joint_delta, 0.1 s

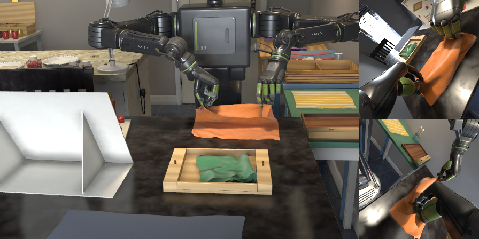R joints 94 35 -99 111 106 -49 -38, 385 -7 988, 12 1 -99, -26 96 -3, 0, tips 17 35 123, 24 46 124, 5 40 121, -10 43 56, -22 42 51. L joints 90 72 -95 140 54 -58 50, 390 194 996, 8 0 -100, -89 45 -7, 0, tips 17 -58 118, 24 -65 125, 4 -33 117, -10 -43 56, -22 -42 51. Torso joints 447. Base. Camera 1834 127 1482, -92 -15 -35, -14 99 -4

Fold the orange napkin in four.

R487491495485458511471501t502527487i494485492m499491494r500500500l500500500 L436479486501314492624500t503484489i497515495m500501500r500500500l501501500 T501 B500500500
